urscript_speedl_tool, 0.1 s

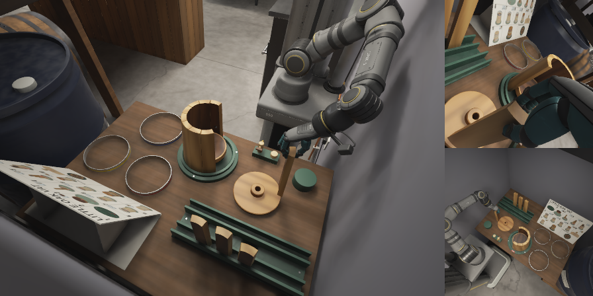R 201 524 401, 5 100 -2, -96 6 29, 12, tips 12 27 104, 21 52 105, 6 53 105. Base. Camera 1557, 1 78 63, 100 -2 0

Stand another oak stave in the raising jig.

speedl(in_tool([0.000, 0.190, -0.014, -0.02, 0.05, 0.57]), a=5)
rq_move(255)
set_thumb([0.000, 0.000, 0.000])
set_index([0.000, 0.000, 0.000])
set_middle([0.000, 0.000, 0.000])
set_base([0.000, 0.000, 0.00])
